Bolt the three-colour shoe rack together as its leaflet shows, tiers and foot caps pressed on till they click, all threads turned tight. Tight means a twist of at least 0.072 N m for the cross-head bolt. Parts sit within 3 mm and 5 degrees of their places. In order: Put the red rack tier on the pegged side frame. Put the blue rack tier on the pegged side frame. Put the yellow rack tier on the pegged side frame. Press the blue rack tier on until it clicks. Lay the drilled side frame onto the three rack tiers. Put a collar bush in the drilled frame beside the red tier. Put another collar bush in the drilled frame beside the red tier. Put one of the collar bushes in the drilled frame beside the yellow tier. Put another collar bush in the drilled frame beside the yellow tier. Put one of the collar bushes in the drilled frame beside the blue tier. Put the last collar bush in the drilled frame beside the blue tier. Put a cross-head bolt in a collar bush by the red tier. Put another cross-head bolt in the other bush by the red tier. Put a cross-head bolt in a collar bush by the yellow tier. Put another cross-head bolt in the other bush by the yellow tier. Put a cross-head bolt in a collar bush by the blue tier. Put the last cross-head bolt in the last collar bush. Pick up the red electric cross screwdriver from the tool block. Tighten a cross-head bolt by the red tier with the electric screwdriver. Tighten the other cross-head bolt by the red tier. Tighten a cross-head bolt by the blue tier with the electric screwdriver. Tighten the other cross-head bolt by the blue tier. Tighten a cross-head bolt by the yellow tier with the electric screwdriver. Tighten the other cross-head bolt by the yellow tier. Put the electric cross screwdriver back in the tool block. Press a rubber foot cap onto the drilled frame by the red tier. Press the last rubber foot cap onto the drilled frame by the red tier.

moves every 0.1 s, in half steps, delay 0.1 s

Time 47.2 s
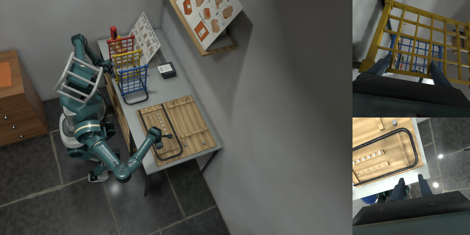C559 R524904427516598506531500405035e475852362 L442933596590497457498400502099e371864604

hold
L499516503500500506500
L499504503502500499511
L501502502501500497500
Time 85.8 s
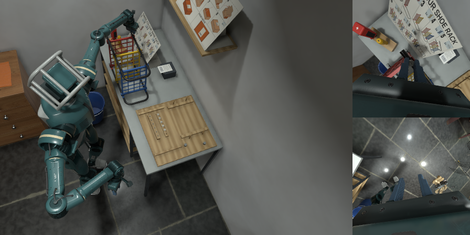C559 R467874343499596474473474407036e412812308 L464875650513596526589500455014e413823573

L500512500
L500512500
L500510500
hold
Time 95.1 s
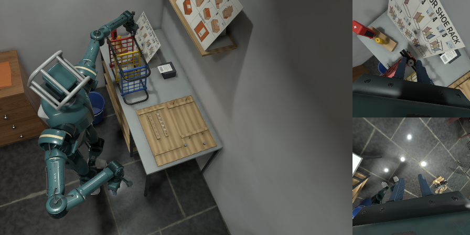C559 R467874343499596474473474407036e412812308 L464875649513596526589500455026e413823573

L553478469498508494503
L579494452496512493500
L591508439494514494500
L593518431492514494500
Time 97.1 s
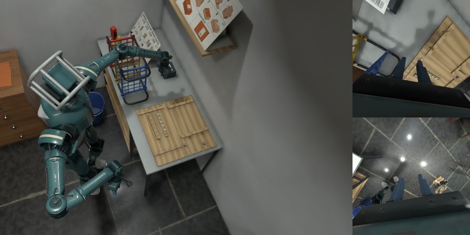C559 R467874343499596474473474407036e412812308 L530903567506600499571494430029e452831558

L531544399503510503500
L527546398503510503500
L525548399503510503500
L521550400503510501500
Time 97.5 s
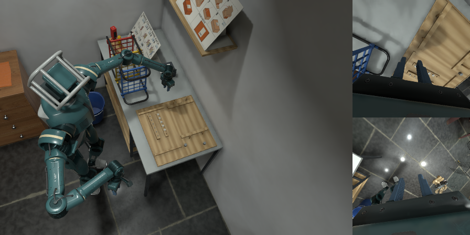C559 R467874343499596474473474407036e412812308 L536913545503600500566498425029e461835550

L517552399504510501500e536520450
L515552400506510500500e535518446
L513552401508512497500e532522445
L507554401507512496500
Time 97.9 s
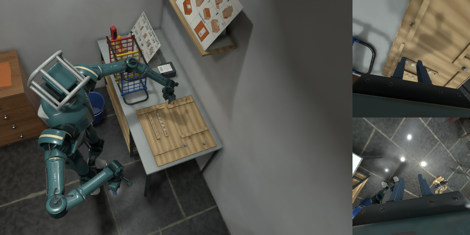C559 R467874343499596474473474407036e412812308 L540925521503600505559502419029e470841536

L504554399506512494500
L502554400506514492500
L498556401505514490500
L496558402502514489500
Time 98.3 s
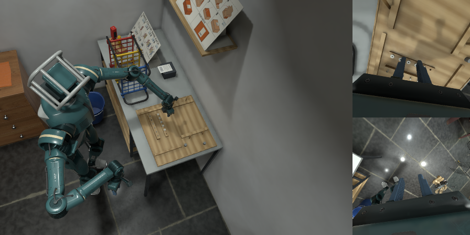C559 R467874343499596474473474407036e412812308 L540935503508599508552503415029e473846527

L494560407501514489500e510530442
L496556432499510492500
L499546458500506494500
L500528481
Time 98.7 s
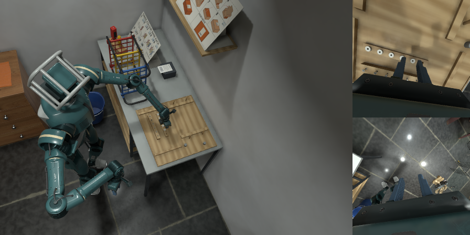C559 R467874343499596474473474407036e412812308 L539948485516598508545500411029e475854514

hold
hold
hold
L497520499
L497540497500502500500
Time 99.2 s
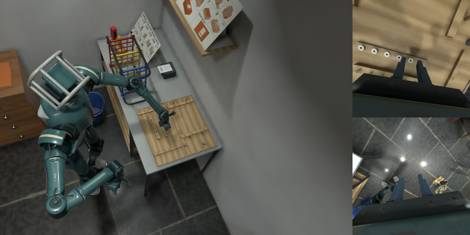C559 R467874343499596474473474407036e412812308 L539949484516598508544500410029e475855513

L497544497
L499530498500500500500
L500516500
hold
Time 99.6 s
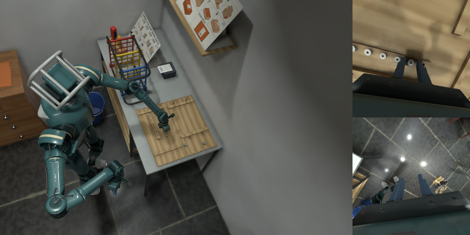C559 R467874343499596474473474407036e412812308 L538957484516598508544500410029e473861506

hold
L500500500500500500471
hold
hold
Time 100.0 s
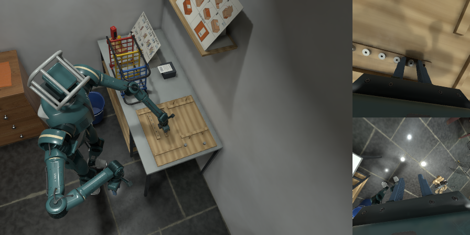C559 R467874343499596474473474407036e412812308 L538958484516598508544500410023e473861506

hold
hold
hold
L502496499
L502476499
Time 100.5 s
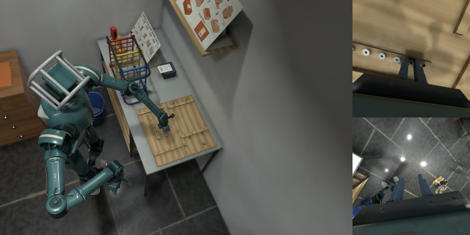C559 R467874343499596474473474407036e412812308 L538957484516598508544500410015e473861506

L499452503
L498436518501498502500
L494432538e509448564
L493428559502494506500
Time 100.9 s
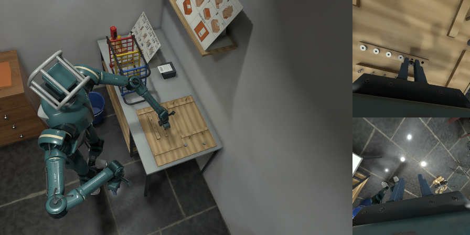C559 R467874343499596474473474407036e412812308 L538946487516598508545501411015e475852517

L490426575503492508500
L488424582501492508500
L486426585502494506500
L483428588502494506500
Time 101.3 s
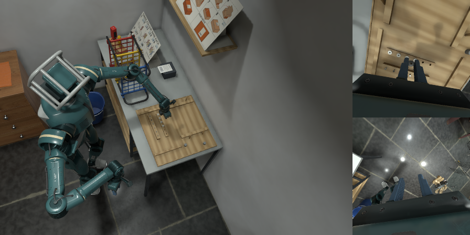C559 R467874343499596474473474407036e412812308 L536932502511599510549503413015e473844529

L481430587502494506500
L478428585502494506500
L476430586502494506500e460456558
L474430587501492504500e461458553
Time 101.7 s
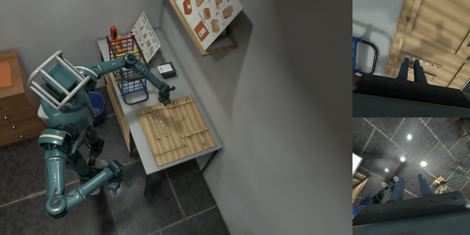C559 R467874343499596474473474407036e412812308 L532915522507599512552506415015e464833547

L474432585501492502500
L472432586502494499500
L472432586502494499500
L470432586502494499500
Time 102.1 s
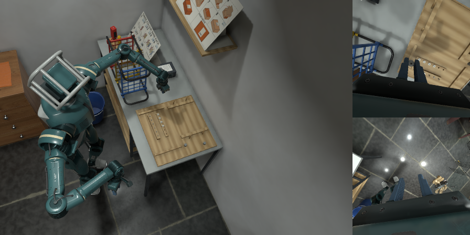C559 R467874343499596474473474407036e412812308 L526900541507599513557507418015e453827558

L469434584502494499500
L468434585501494497500
L464436586501492497500
L459438586501492496500
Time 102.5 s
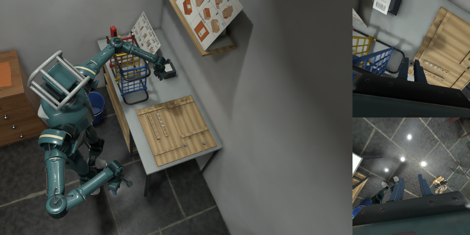C559 R467874343499596474473474407036e412812308 L519886559508599514561507421015e441823565

L456442582501492496500
L450444582501492496500
L443450581499492498500
L434456579499494498500
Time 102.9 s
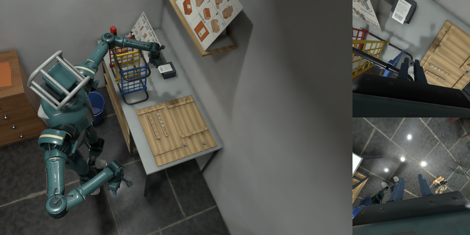C559 R467874343499596474473474407036e412812308 L509874576510598515565504424015e427822571

L429462577499494498500
L421470573497492499500
L414478569498492501500
Re500498500 L410484564498492501500e426518506
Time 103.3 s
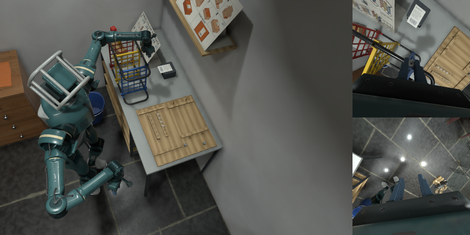C559 R467874343499596474473474407036e412812308 L495868590511598514568503427015e416823573

L406490559498494501500
L403494556498494501500
L400496555499492503500
L400498555499492503500e431516490
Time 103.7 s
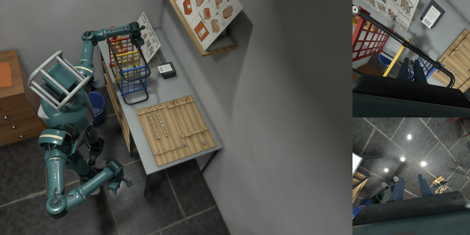C559 R467874343499596474473474407036e412812308 L475865603510599513572502430015e400826573

L400500553498492501500e437520488
L402500552497492499500
L400500553500492500500
L399502551502492499500
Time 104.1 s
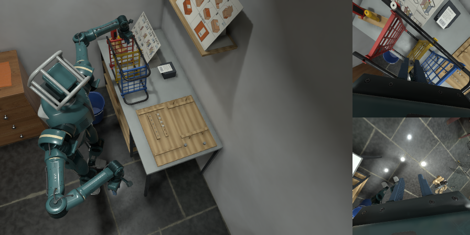C559 R467874343499596474473474407036e412811308 L454865614510599512576500434015e387830571

L398502549502492499500
L397504545501492497500e448512477
L400508542501492497500e458514481
L411518536502492499500
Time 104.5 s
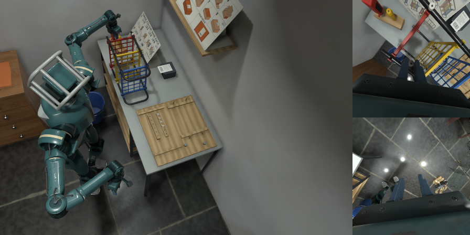C559 R467874343499596474473474407036e412811308 L430866625511598514580500439015e373832566

L427526529502494499500
L455532515500496500500
L481532506500498500500
L496522501
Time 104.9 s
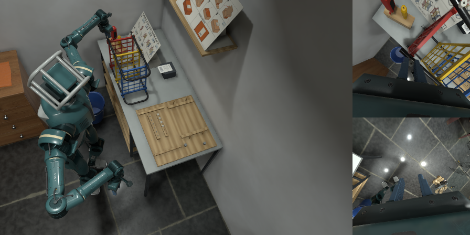C559 R466874343499596474473474407036e412811308 L419872629511598515582500442015e368834563

hold
L502500499
hold
hold
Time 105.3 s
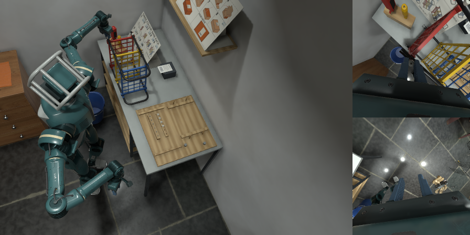C559 R467874343499596474473474407036e412811308 L419873629511598515582500442015e368835563

hold
L501500502
L501502504
L501508504
L501512502
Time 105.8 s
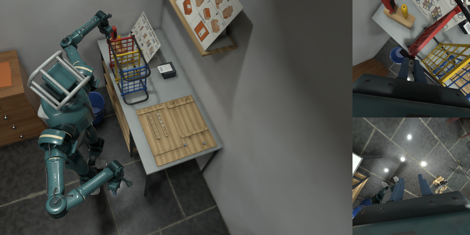C559 R467874343499596474473474407036e412811308 L419873630511598515581500442015e368835563

L500512500
L500512500
L500512500
L500512500
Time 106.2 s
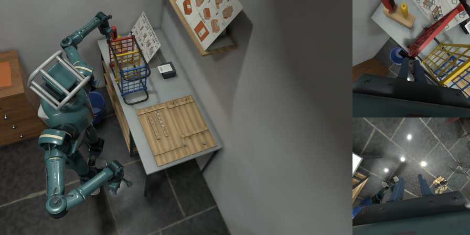C559 R467874343499596474473474407036e412811308 L420876630511598515582500442015e368835563

L500510500
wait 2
L500500500
L501492502
L501494502
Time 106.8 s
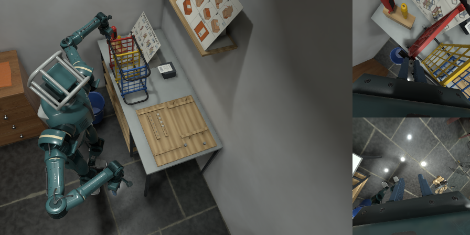C559 R467874343499596474473474407036e412812308 L420876630511598515582500442015e368836563

L500500500
L497510499
L500512500
L500508500
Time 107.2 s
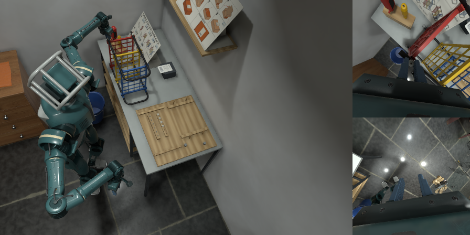C559 R467874343499596474473474407036e412811308 L420876630510598515582500442015e368835563

hold
hold
L500504500
L500506500500500500511
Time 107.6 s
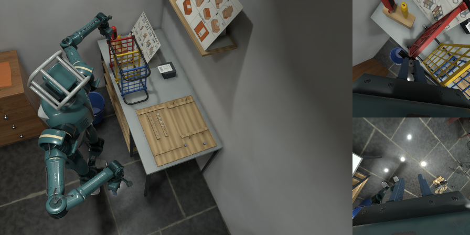C559 R467874343499596474473474407036e412811308 L420877630511598515582500442015e368836563

hold
hold
L500500500
L500498500
L502482499
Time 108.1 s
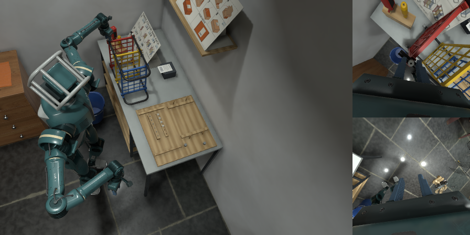C559 R467874343499596474473474407036e412811308 L419878630510598515582500442026e368836562

L508466497
L528462490498502501503
L554468480497504499500e526496514
L580478467495506497500
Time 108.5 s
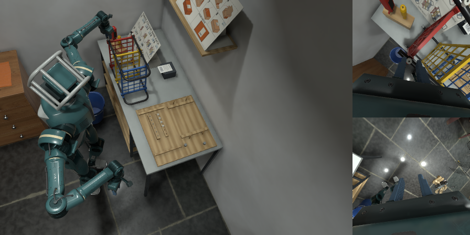C559 R466874343499596474473474407036e412811308 L422872629511598514581500442029e369834564

L596488459495508497500
L600492453495510497500
L602494451495508497500
L601496449495508497500
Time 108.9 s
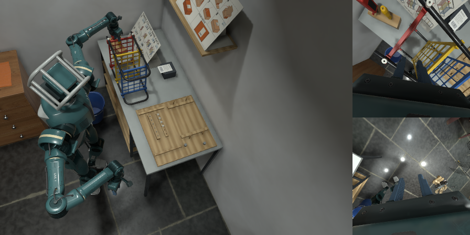C559 R467874343499596474473474407036e412811308 L443869620513599510577496437029e380832569

L603496450495508497500e557492519
L601494449495508497500e561492517
L601492449497508497500e562488515
L601494449499508496500e563484512
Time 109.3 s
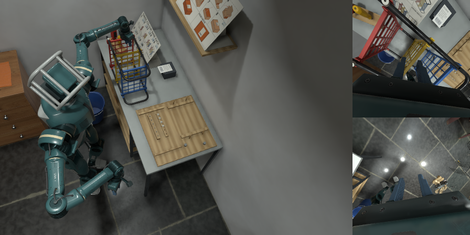C559 R467874343499596474473474407036e412812308 L465868609515599506574493433029e392830572

L601496449499508496500e566484509
L598500448497506497500
L598502448497506499500
L595508445499506498500
